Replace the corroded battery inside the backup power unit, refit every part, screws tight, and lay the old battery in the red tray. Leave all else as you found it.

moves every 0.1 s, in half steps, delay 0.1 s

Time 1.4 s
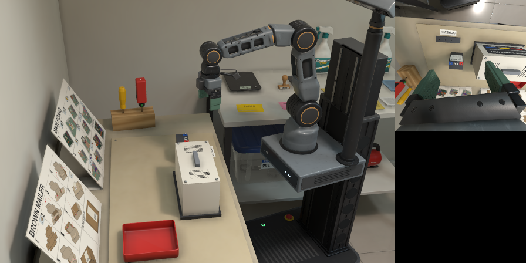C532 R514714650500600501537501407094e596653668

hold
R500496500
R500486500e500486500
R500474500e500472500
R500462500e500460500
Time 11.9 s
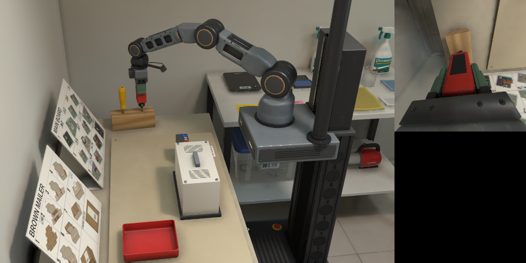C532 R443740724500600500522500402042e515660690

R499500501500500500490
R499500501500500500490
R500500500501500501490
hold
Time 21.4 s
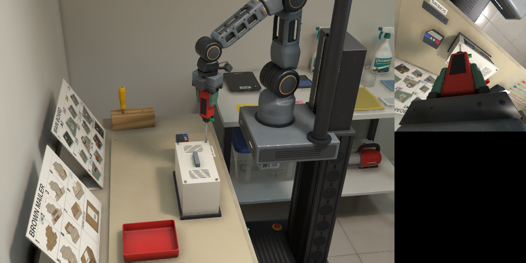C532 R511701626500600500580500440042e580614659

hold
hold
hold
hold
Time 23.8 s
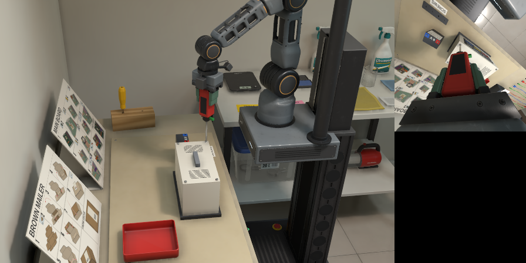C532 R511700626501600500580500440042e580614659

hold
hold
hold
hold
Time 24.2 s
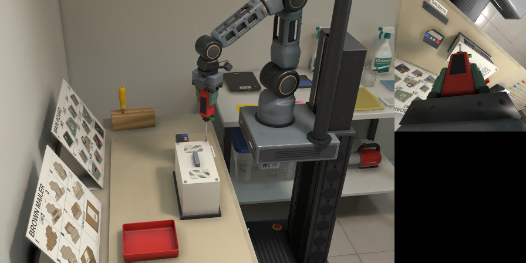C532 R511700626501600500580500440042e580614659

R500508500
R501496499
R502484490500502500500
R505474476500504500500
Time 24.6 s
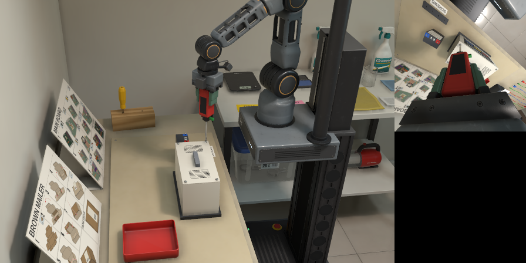C532 R511700626501600500580500440042e581614660

R508478451499506501500
R510490427500510500500
R513498407500512500500
R514500394500514500500
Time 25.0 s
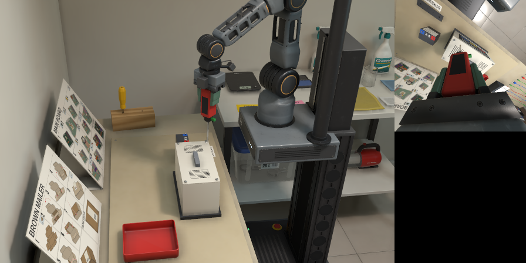C532 R513696617500600500577500436042e579614659

R514498391497514500500
R514498388499516499500
R514500391499516499500
R514502391500514500500
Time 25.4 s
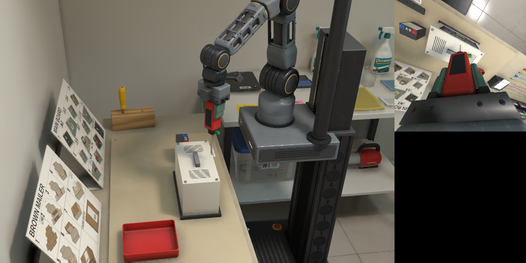C532 R516696594500600500570500429042e571615650

R514506403499512501500
R511510417497510500500
R508512439499508499500
R503508463499506499500
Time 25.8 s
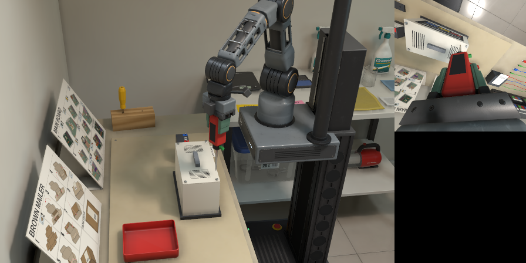C532 R518698574500600500563501422042e565618638

R502504484
hold
hold
hold
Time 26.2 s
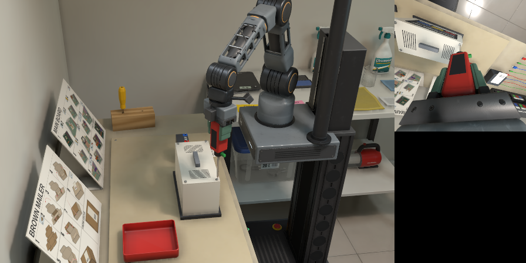C532 R519699569500600500561500421042e564619635

hold
R499502501
R496506501
R496510501
R499512501
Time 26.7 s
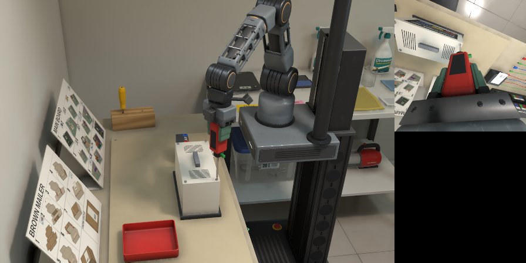C532 R518700569500600500561500421042e563620635

R501514501
R500516500
hold
hold
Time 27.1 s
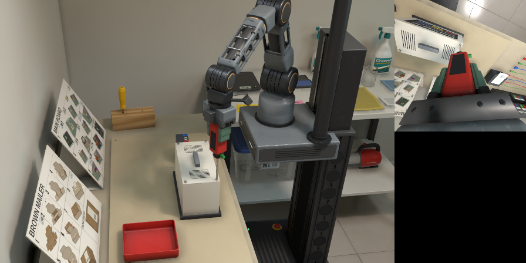C532 R518701569500600500561500421042e563620634

hold
hold
R500518500
hold
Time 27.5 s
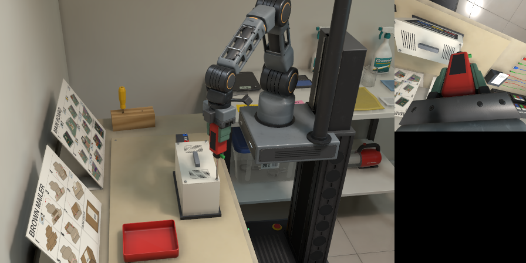C532 R518701569500600500561500421042e563620634

hold
hold
hold
hold
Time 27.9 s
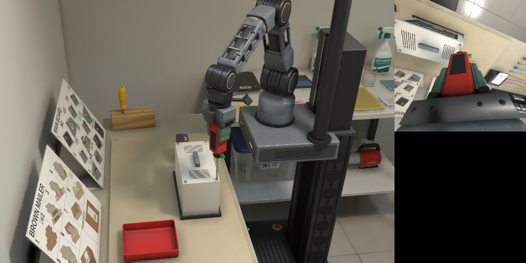C532 R518701569500600500561500421042e563620634

hold
R500518500
hold
hold
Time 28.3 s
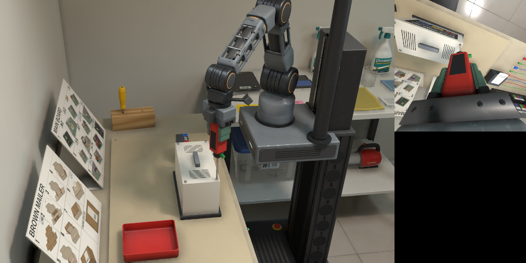C532 R518701569500600500561500421042e563620634

hold
hold
hold
hold
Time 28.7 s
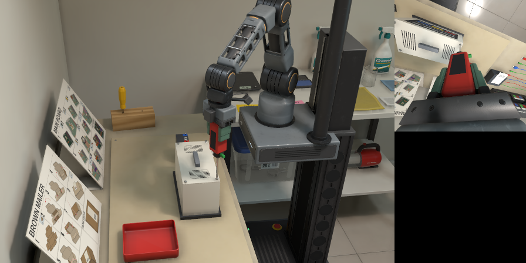C532 R518700569500600500561499421042e563620634

R499520499
hold
R500520500
hold
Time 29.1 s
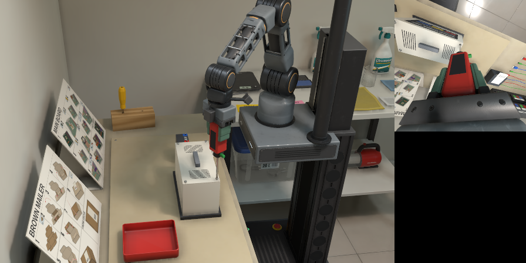C532 R518700569501600500561500421042e563620634

R500520500
hold
hold
hold
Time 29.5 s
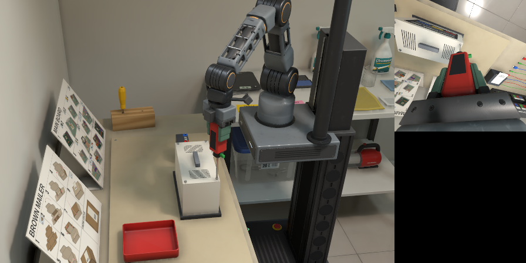C532 R518700569500600499561499421042e563620634

hold
hold
hold
hold
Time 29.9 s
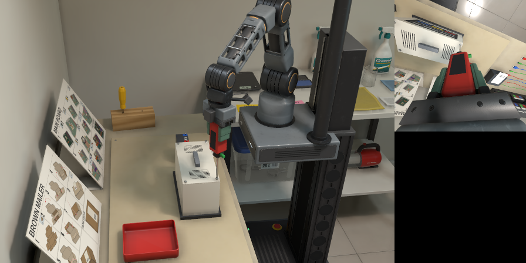C532 R518700569500600499561499421042e563620634

R500506500
R499494499
R494482500501502501500
R489470500500508500500
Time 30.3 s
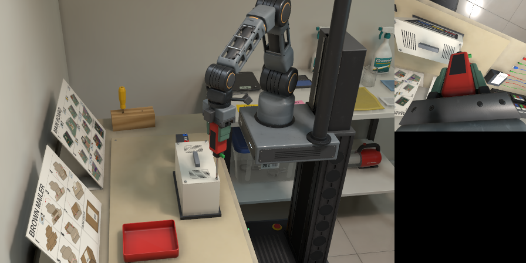C532 R518699569500600500561500421042e563620635

R475476497500516500500
R460490494500522500500
R448498492500528500500
R441498493500534500500
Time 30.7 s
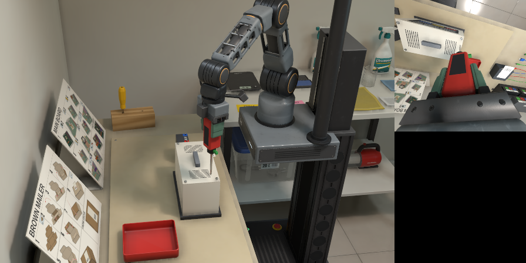C532 R512696568500600500551500414042e561621634

R436500495500538500500
R436506492499538501500
R444510493499532501500
R451510495500528500500
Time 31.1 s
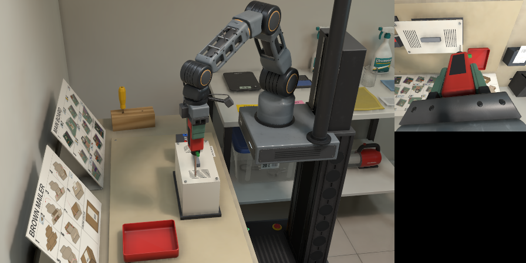C532 R499697567500600500526500403042e554624629

R466508497500520500500
R480506497500512500500
R492502500
R497498500500502500500
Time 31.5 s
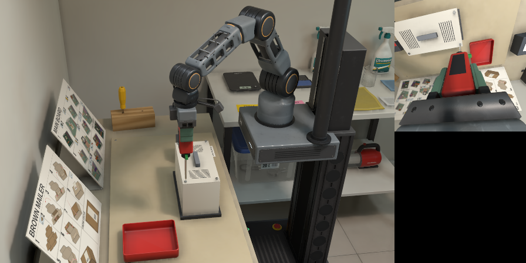C532 R493699566500600500514500401042e549628626

hold
R501498501
hold
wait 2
R501502501
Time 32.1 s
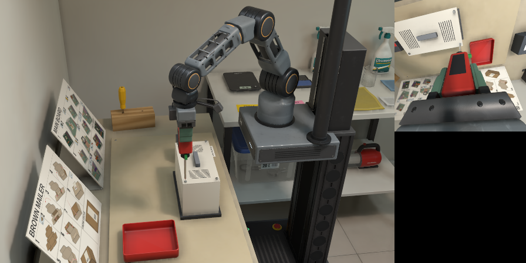C532 R492699566500600500513500401042e549628626

R501508501
R501512501
R500514500
R500512500
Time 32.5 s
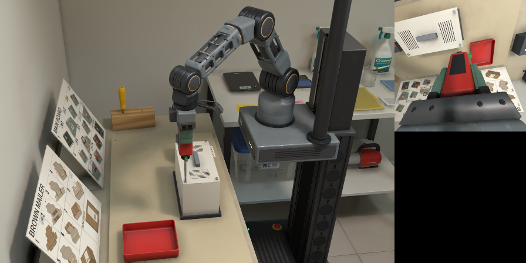C532 R493701566500600500513500401042e549628626

R500516503
hold
hold
R500516500
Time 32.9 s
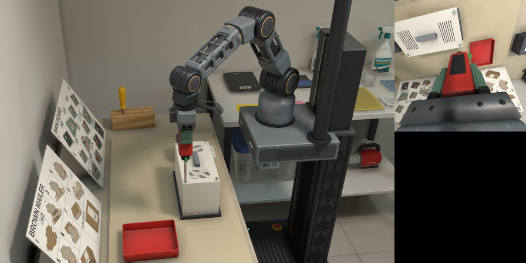C532 R493701566500600499513499401042e549628626

hold
hold
hold
hold
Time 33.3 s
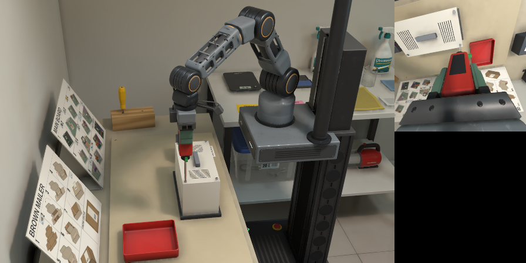C532 R493701566500600499513499401042e549628626

hold
hold
R500516500
hold
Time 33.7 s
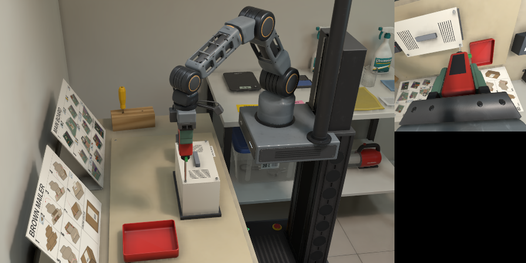C532 R493701566500600499513499401042e549628626

hold
hold
hold
hold
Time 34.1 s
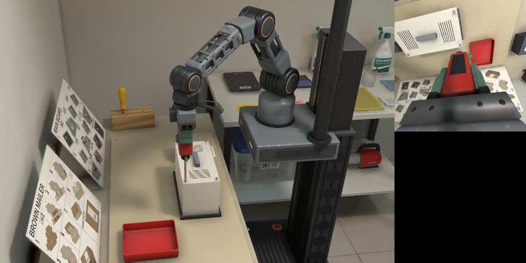C532 R493701566500600499513499401042e549628626

hold
R499516501
hold
hold
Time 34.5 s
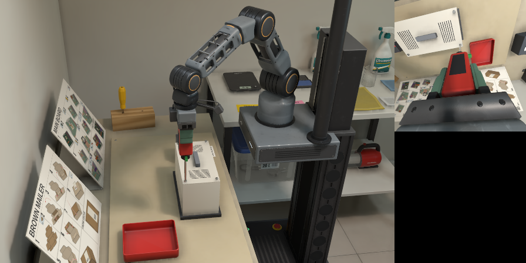C532 R493701566500600499513499401042e549628626

hold
hold
hold
R500518500
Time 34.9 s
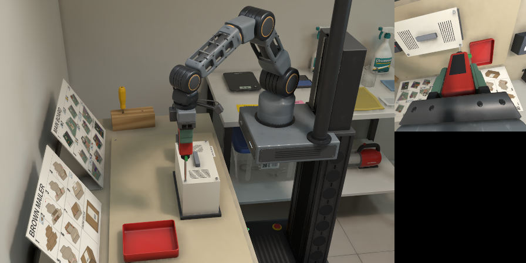C532 R493700566500600499513499401042e549628626

hold
R500518500
hold
hold
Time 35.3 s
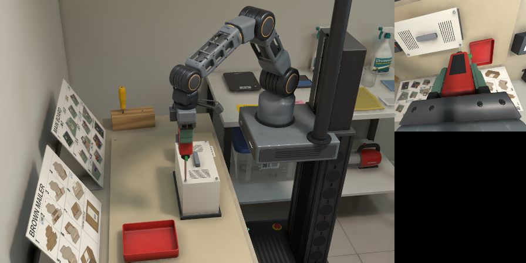C532 R493700566500600499513499401042e549628626

hold
hold
hold
R500506500
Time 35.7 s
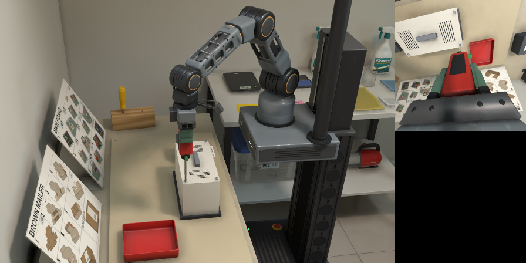C532 R493700566500600499513499401042e549628626

R499494501
R498482510
R497470523
R495476549
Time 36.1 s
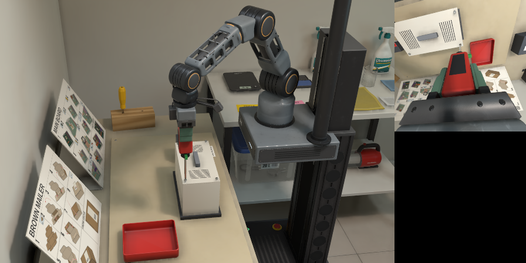C532 R492697568500600500513500401042e550627628

R490490573
R486498595
R484498604
R484498610501500501500
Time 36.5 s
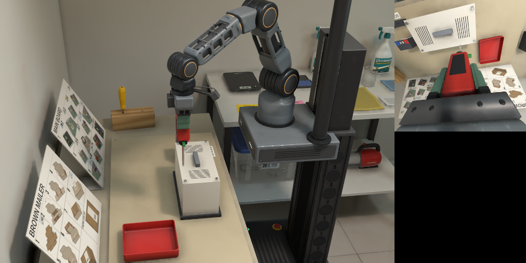C532 R490697586500600500513500401042e553622637

R484498610
R486498612
R486500609
R487506599
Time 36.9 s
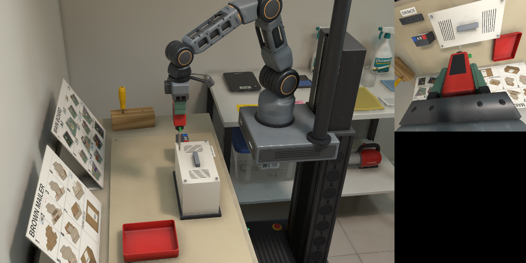C532 R487697609500600500514500401042e557618647

R489510586
R491510559
R495508535
R498504516
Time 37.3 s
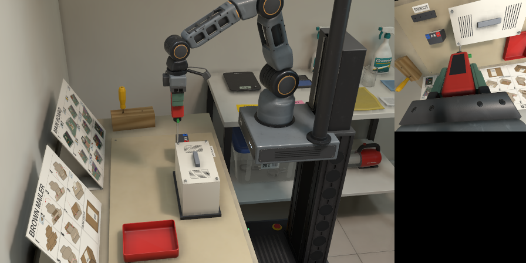C532 R485699623500600500513500401042e559617651

hold
hold
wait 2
R501504499
R503508497
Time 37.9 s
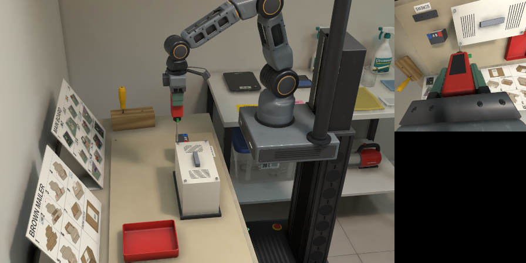C532 R485699623500600500513500401042e559617651

R503512497
R501512499
R500514500
R500516500
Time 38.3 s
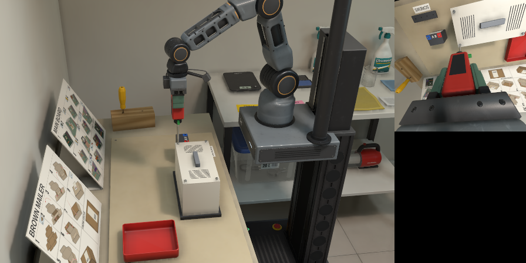C532 R486701623500600500513500401042e558617650

hold
hold
hold
hold
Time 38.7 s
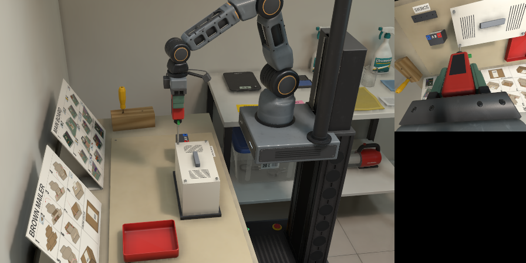C532 R486701623500600500513500401042e558617650

hold
hold
hold
hold
